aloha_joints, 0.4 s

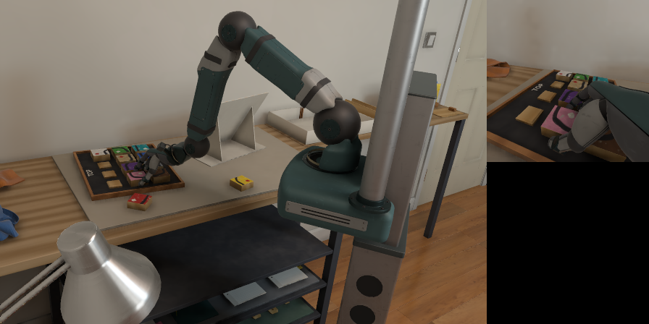R joints 7 52 117 -44 48, 642 -34 37, 48 40 -78, 72 -69 9, 39, tips 16 10 124, 15 82 126, 7 45 63. Torso joints 660. Base. Camera -82 1109 708, 29 -86 -41, -93 -35 8
[0.118, 0.912, 2.035, -0.768, 0.845, 0.40, 0.016, 0.010, 0.124, 0.015, 0.082, 0.126, 0.007, 0.045, 0.063, 0.660, 0.000, 0.000, 0.000]

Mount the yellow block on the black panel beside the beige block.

[0.129, 0.794, 2.093, -0.655, 0.913, 0.47, 0.016, 0.006, 0.124, 0.015, 0.088, 0.126, 0.007, 0.043, 0.070, 0.660, 0.000, 0.000, 0.000]
